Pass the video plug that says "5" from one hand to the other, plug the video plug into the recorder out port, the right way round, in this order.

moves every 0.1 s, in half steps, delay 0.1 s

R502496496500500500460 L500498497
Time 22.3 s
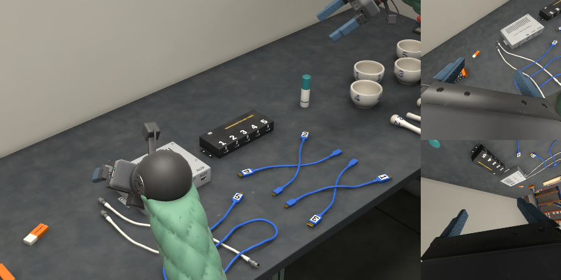C535 R567695649421560489513500401110e700741694 L457703502462562569589544511110e527754386

R495504489502496499460
R483514473502492499460
R466524453502484496460
R450530433505478494460
R441528424505476494471
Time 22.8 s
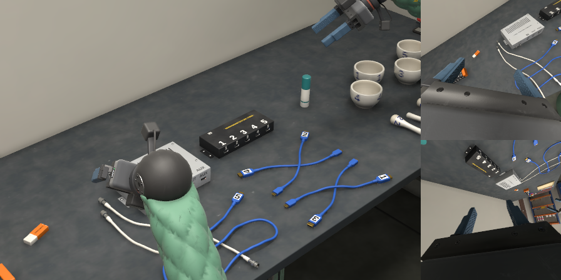C535 R561699642423562483522501402056e699736695 L457703502462562568589544511110e527754386

R441522424505476494500
R441520427505474494500 L503496498
R442516428504476495500e455320492
R441518427504476495500
R440522422504474495500
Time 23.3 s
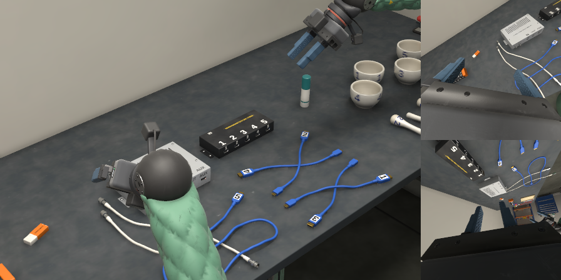C535 R545706623432568471543504410037e693696697 L457703502462562568589544511110e527754386

R439528421505474494500
R440538420505472494500
R446544423505472494500e383420473
R452554426505472494500
R457560430505474494500
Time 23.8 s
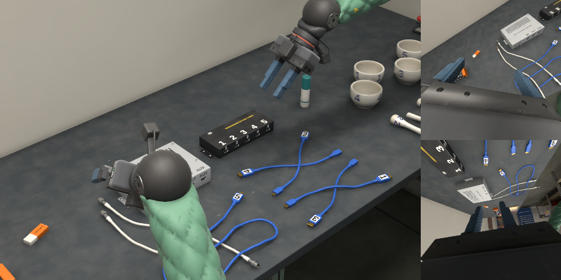C535 R529717603446574459564504423037e670662691 L457703502462562568589543511110e527754386

R462568433503474493500
R465572434503474493500
R469576439504474495500
R471578442505474494500e383518477
R473582445505474494500e385530476
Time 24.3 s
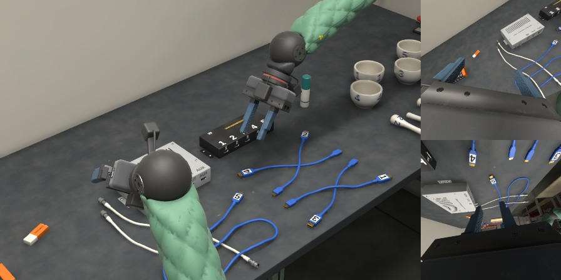C535 R518737586462579451581502441037e641656684 L457703502462562568589543511110e527754386

R477580450504476495500e395534477
R485568462504480495500e416534481
R491550474502486496500
R499524488502492499500
hold
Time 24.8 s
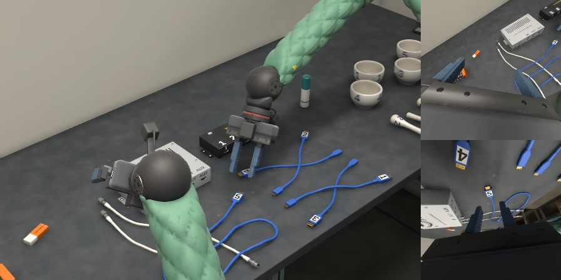C535 R513755576475582448590499457037e619662679 L457703502462562569589543511110e527754386

hold
hold
hold
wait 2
R503496500
hold
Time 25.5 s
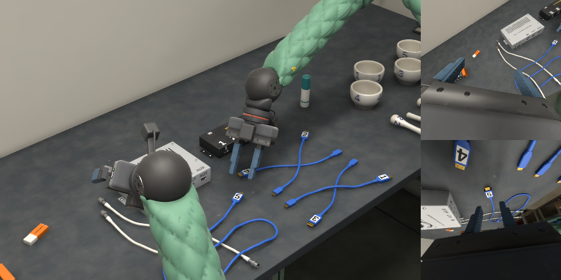C535 R513755576476582448590500457037e618662679 L457703501462562569589543511110e527754386

hold
R498518494
R495540486
R494550485
R495546486 L502498499
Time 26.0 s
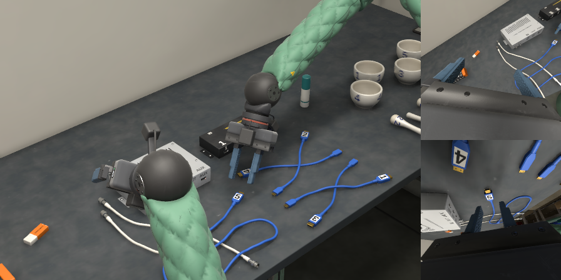C535 R512761574476582448590500457037e613664677 L457703502462562569589543511110e527754386

R496534488498500501500
R500520493
R500506497
R502500499
hold
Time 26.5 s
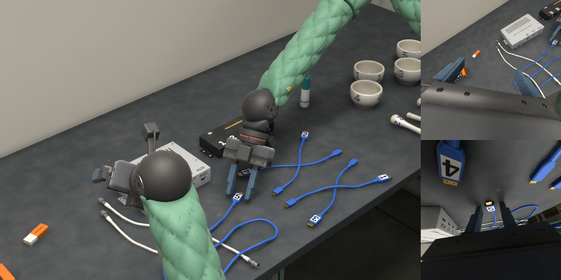C535 R511768572475582448590500457037e610665676 L457703501462562569589543511110e527754386

R503498500500500500463
hold
hold
hold
hold
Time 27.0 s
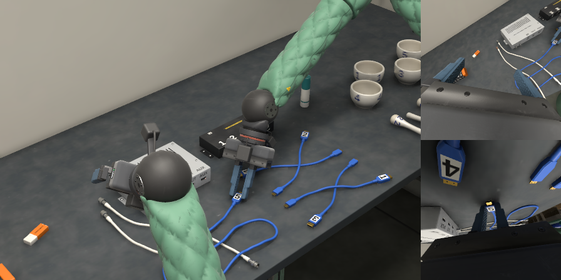C535 R511768572475582448590500457019e610665676 L457703501462562569589543511110e527754386

hold
R502498499
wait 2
R502470499 L507496503501502502460
R502446499500502500500 L510496507505506504460
R504450499499506491500 L515496511506510505460
R506468498494510482500e491516501 L517498510507512507460
R503476498490514475500e487522502 L515500511509514509475
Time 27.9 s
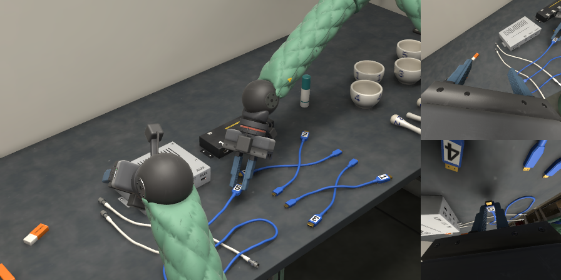C535 R512760572476582448589497455019e612662676 L459703503463559572589545508071e528755386

R502476496488518469500e484514499 L515500514509514509500
R503472493488518469500 L515498514507514507500
R504472492488518469500 L516498513507514507500
R504470492488518469500 L517498510507514507500
R503472490488518469500 L516500513509514506500
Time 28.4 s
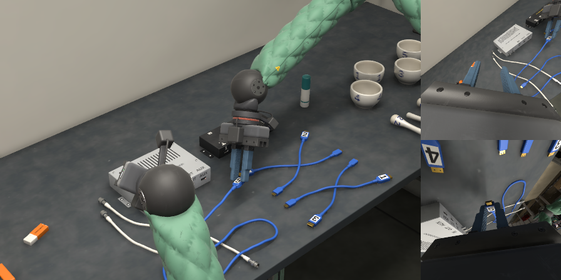C535 R512754571491581441575467443019e611663676 L462703506470551581586552500046e530762386

R502472489488518469500 L516500513508516504500
R502472489488516469500 L516500513508516504500
R502472489487518468500 L518500512508516504500
R501472487488518469500 L519500513508516504500
R500472486488518469500 L519500513507516503500
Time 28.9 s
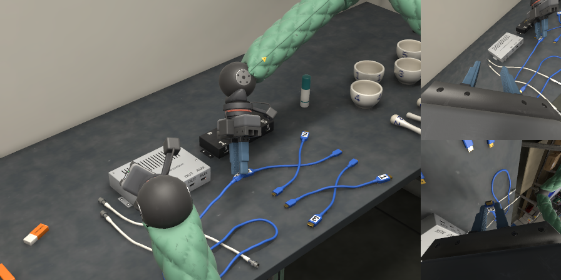C535 R512747568502575434554443438019e608663674 L466704509479544587583555492046e531766388

R500472486488518469500e477514492 L519502513507516503500
R500474486488518469500e478516493 L519502513507516503500
R500472486488518469500e477514492 L522502514507516500500
R500472486488518469500 L524500513508516497500
R498474484488518469500 L525502514507516495500
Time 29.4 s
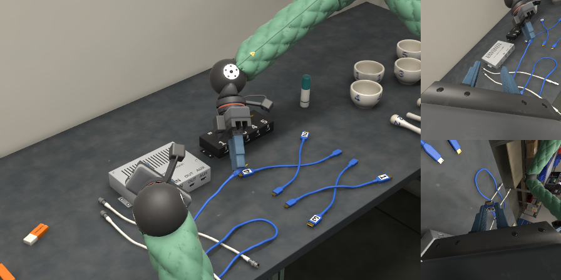C535 R511741564511565425524425438019e606664673 L471705513491538592580557484046e532771392

R497472485488518469500 L526502513508514494500
R497472485488518469500 L526502513507514493500
R498472484487518468500 L528502512506514491500
R497474482488518469500 L529502514507512490500
R496474483488518469500 L528502512506510488500
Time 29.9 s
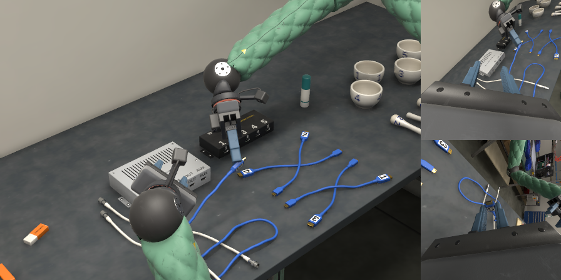C535 R510734560515553416491416446019e603664672 L477706517506532595581554477046e532776396

R496474483488518469500 L528502512505510487500
R496474483488518469500e483516497 L527500510507508485500
R496474483488518469500e483518497 L527500510507508485500
R494474485488518469500e486514498 L524500510507506485500
R494474485488518469500 L523500511507504485500
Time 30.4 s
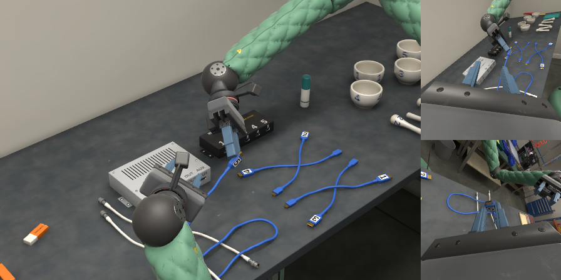C535 R509728556514539409458419459019e602665671 L484708520518525595585545473046e534781400

R494472482488518469500 L521498509507504485500
R494472482488520469500 L521498509506504484500
R493472483488520469500 L521498509506504484500
R494474485488518469500 L521498509506502484500
R494476485488518469500 L520498511506502484500
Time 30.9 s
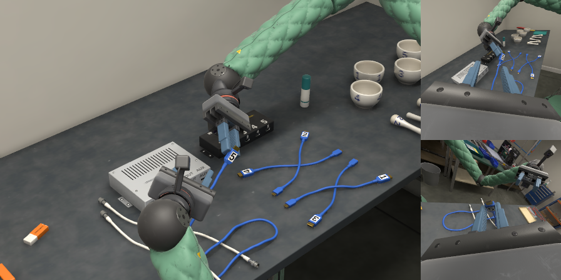C535 R506721551506525403430432478019e602665672 L490708523524516596590533472046e536786403

R494474485488518469500 L517496510508502484500
R492474486488518469500 L515496511508502484500
R492474486488518469500 L515498511506500484500
R492474486487518468500e494512502 L515496511506500484500
R492474486488518469500e493512500 L514494512507500483500
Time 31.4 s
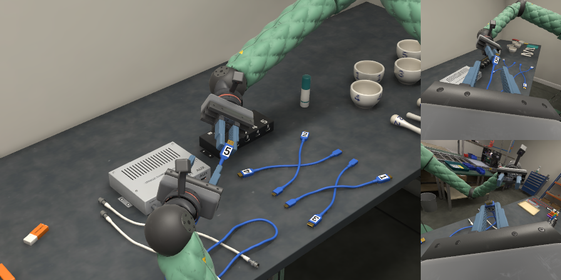C535 R504714547495513401410457499019e604665672 L494708526527506596594520472046e539792406

R492474486488520469500 L512494514508500484500
R492474486488520469500 L511496512507500485500
R494476487490518468500 L510494510507500485500e510524525
R494476487489516471500 L508494511507498485500
R495478489490516475500 L505496511507498485500
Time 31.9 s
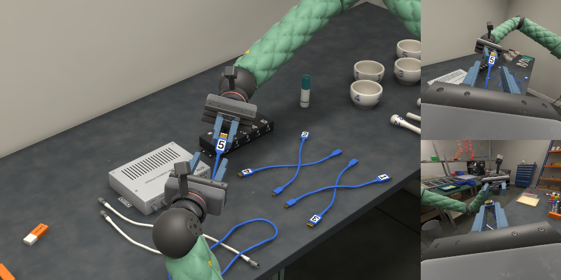C535 R501709544482506402403483517019e605664673 L496707529527497596596508473046e541796409

R496482491493512480500 L503496508505500489500
R499488496496506488500 L502494503504500495500
R500494497498502497500
R502498499
hold
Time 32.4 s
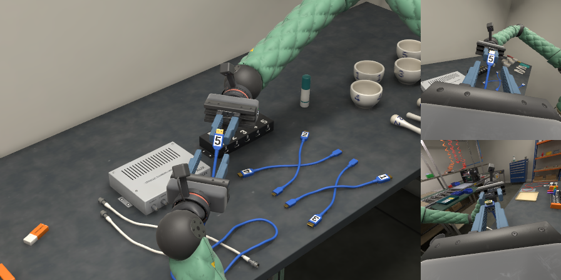C535 R500706543474504404403499526019e606663673 L497707531526491596597502474046e543799411

hold
hold
R503496498 L503496498
R502494496 L505494497
hold
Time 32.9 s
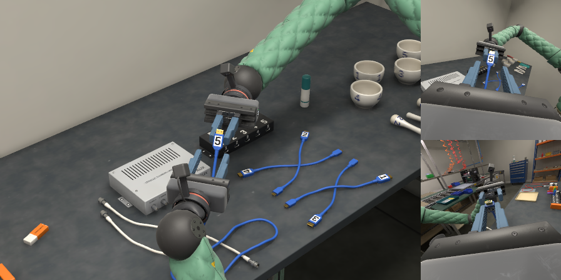C535 R500706543474504404403498526019e606664673 L497707531526491596597502474046e543799411

hold
R503498498
hold
L503498508
L507498524498500501500
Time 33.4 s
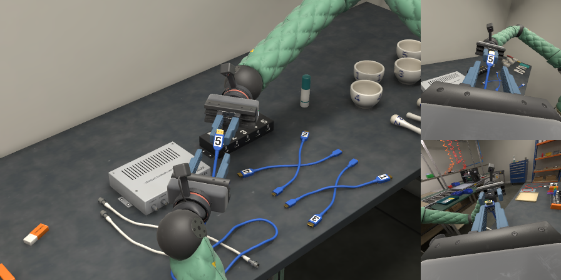C535 R500706542474504404403498526019e606664673 L497706531526491596597502474046e543799411

L511496539
L512494545
L509496537501500502500
L507496524
L505496511
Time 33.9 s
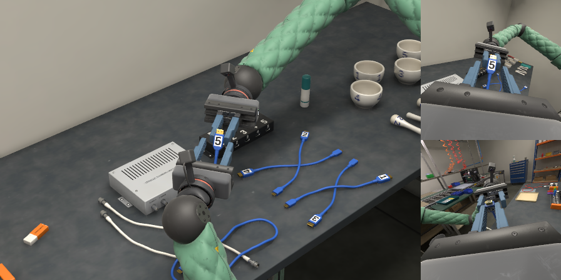C535 R500706542474504403403498526019e606664673 L499706541526492596596502474046e540798417

L504496502
hold
L503498498500500500460
L502498499500500500460
L500496497500500500460
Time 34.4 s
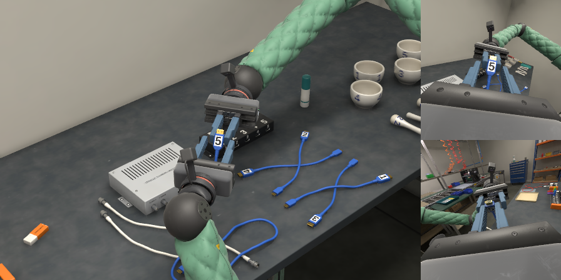C535 R500706542474504404403498526019e606664673 L500706542526492596596502474035e540798418

L500496497500500500476
hold
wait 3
R503498498500500500527
hold
hold
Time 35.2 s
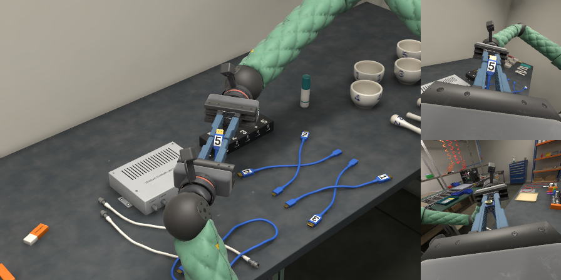C535 R500706542474503404404498526029e606664674 L500706542527492596596502474019e540798418

hold
hold
hold
R504496509
R510494532
R517488554 L501502502497498500500
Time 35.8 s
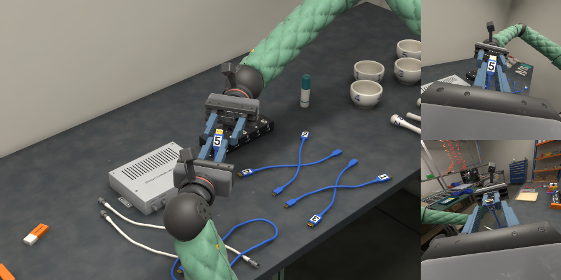C535 R501706544474504404404498526046e607664674 L500706542526492596596502474019e540798418

R522480575 L501510509492494499500
R523472584e556490524 L499522516485488496500
R523466584e555492522 L498534521479480495500
R524462581e553492519 L493544522477476495500
R524458581e554492518 L492546523474476494500
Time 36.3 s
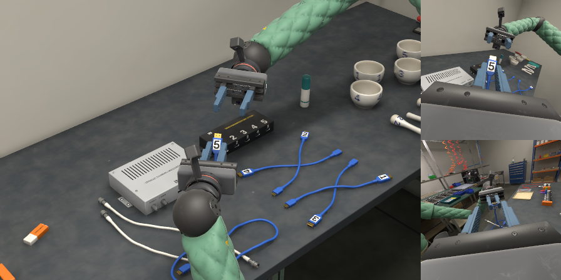C535 R506699565474503404404498526046e623661680 L499713546515503599599497485019e539795412

R521462571e544494513 L495544523473476493500
R516470557e530498508 L495546523473476493500
R511482536e512500504 L496546522474476494500
R504490517e497502500 L495548521474476494500
Re486502498 L495544521474476494500
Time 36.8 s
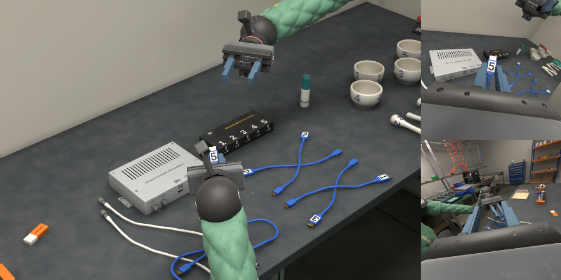C535 R510692581474503404404498526046e637659685 L497727554492529595599489511019e534785405

L497546520473476493500
L497544520474476494500
L497544520474476494500
L498544521474476494500
L498544518474476494500
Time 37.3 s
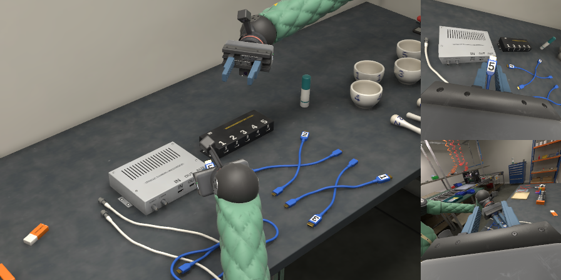C535 R510692581474503404404498526046e637659685 L496739559476550583594489533019e530781410

L497544517473476493500
L496542518473476493500
L497542520475476493500
L497542520475476493500
L495544521475478493500
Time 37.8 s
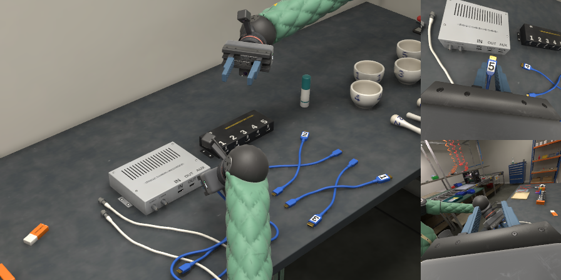C535 R510692581474503404404498526046e637659685 L494751565464570562583494555019e524777422

L491550526478480496500
L488550528483486497500
L486544529
L486528522
hold
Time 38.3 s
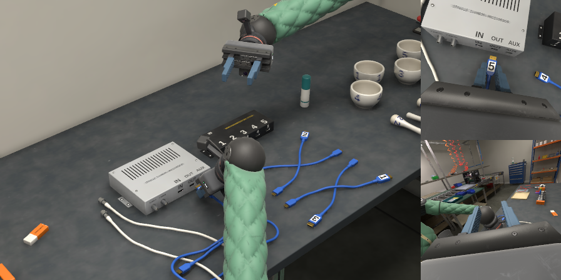C535 R510692581474503404404498526046e637659685 L491765573460579546575501566019e521775434

L500500500
hold
hold
L495496503503498500500
L489496508
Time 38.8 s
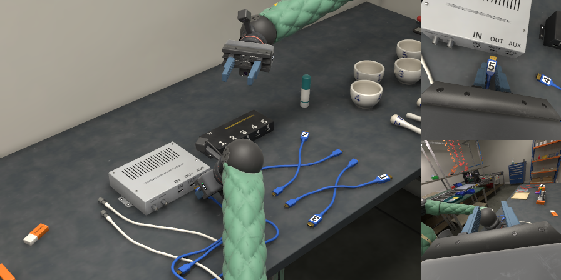C535 R510692581474503404404498526046e637659685 L490766574459579546575500566019e522776435

L489498508
L493496507
L495496506
L495496506
L491498509
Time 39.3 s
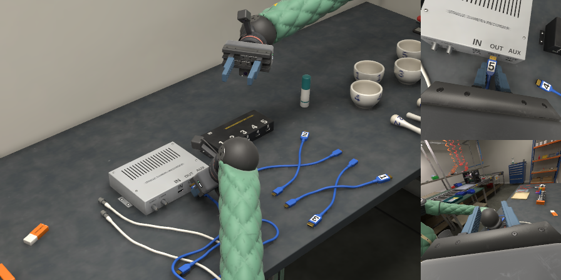C535 R510692581474503404404498526046e637659685 L488766576459579546575500566019e521776437

L491498511
L489498513
L486498515
hold
hold
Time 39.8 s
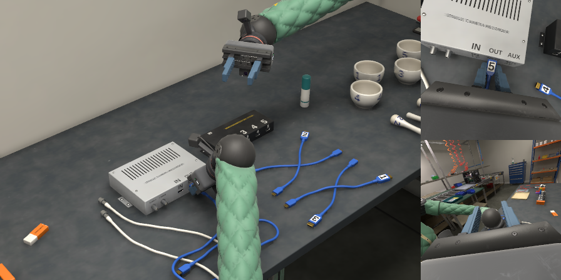C535 R510692581474504404403498526046e637659685 L487766577460580545575500566019e521775439

R500498497 L497498502
L500498497
L502498496
hold
R505494497
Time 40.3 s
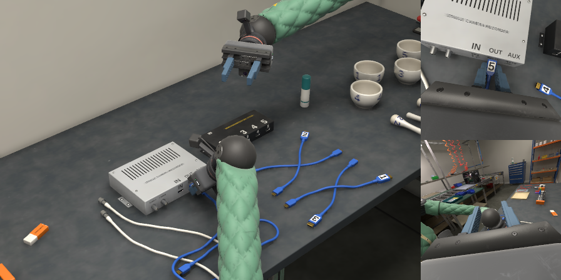C535 R510693581474503404404499526046e637659685 L487766577459579546575500566019e521775439

L502498499
hold
hold
hold
hold
L502496496
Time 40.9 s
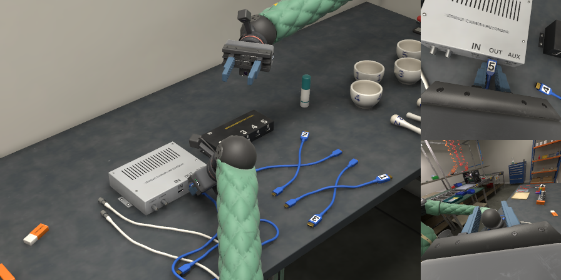C535 R510692581474503404403498526046e637659685 L487766577459578547575500566019e521776439

L502496496500500500521
hold
R502496496
hold
L505490497
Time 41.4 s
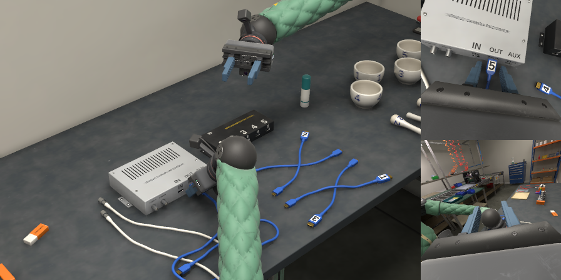C535 R510692581474504404404498526046e637659685 L487766577459578547575500566040e521776438

L509480491
L513458484
L518436477
L521422478
R502498496 L519416482
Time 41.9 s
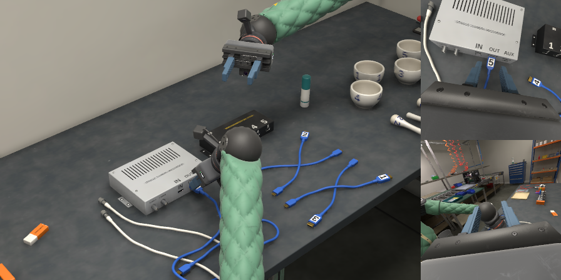C535 R510692581474503404404498526046e637659685 L490756574459578547575500566040e520772437

L516412484e483466517
L513416484
L514424485
L512434486
L509456489
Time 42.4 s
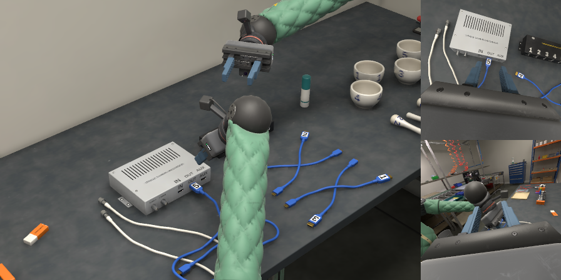C535 R510692581474503404404498526046e637659685 L493735570459578547575500566040e515762440

L504476492
hold
hold
hold
L502498499
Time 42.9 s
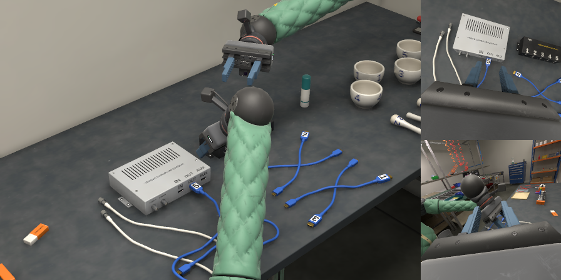C535 R510692581474503404404498526046e637659685 L494731569459578546575500566040e513758440

hold
hold
hold
hold
hold
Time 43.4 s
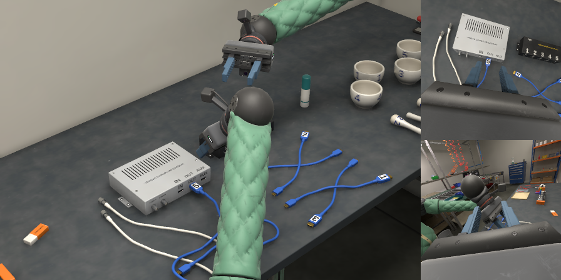C535 R510692581474503404404498526046e637659685 L494731569459578546575500566040e514759440

done
